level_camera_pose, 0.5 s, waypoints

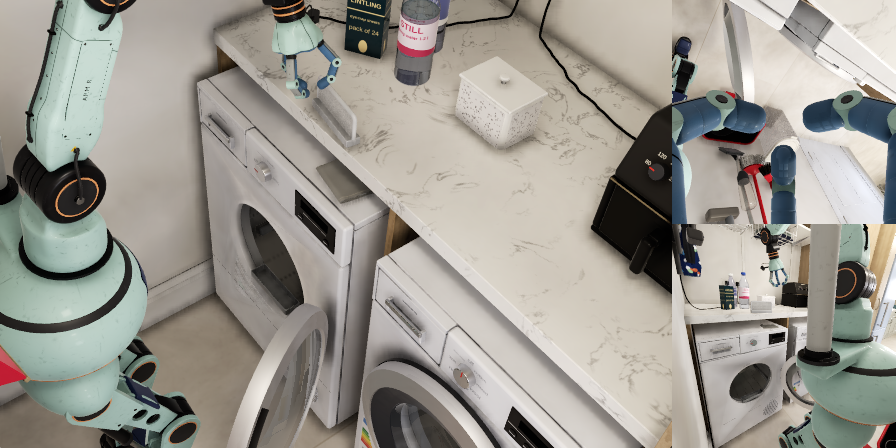R -1 1052 1303, 27 93 -26, 60 -37 -71, 28, tips 0 -22 132, 20 11 133, -20 11 133. Camera 2201, 3 74 68, 100 -4 0
R500763576527593474560463429028t500500500i500500500m500500500

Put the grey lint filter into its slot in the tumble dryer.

R502778601561577519568462438028t500500501
